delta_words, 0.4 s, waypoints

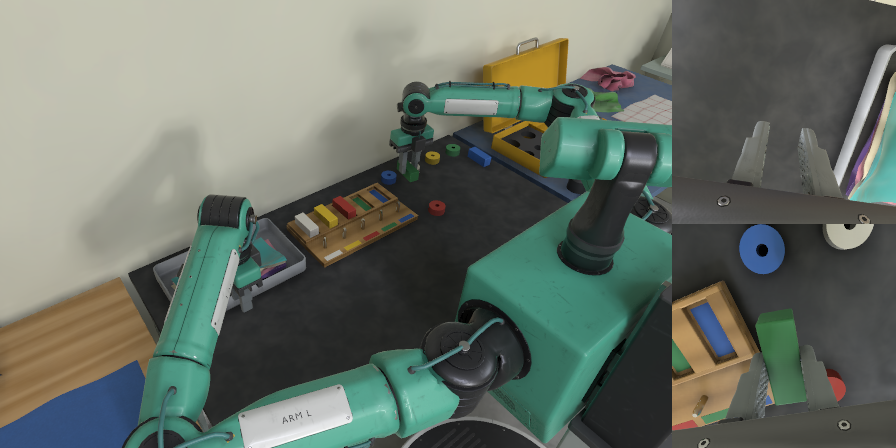R 204 796 1165, 0 100 0, 91 0 42, 27. L -182 733 625, 0 100 1, -60 -1 80, 26. Base. Camera 1748, 0 65 76, 100 0 0

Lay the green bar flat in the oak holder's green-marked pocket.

R left 102 down 10 near 49 ccw 8 close 6 L right 0
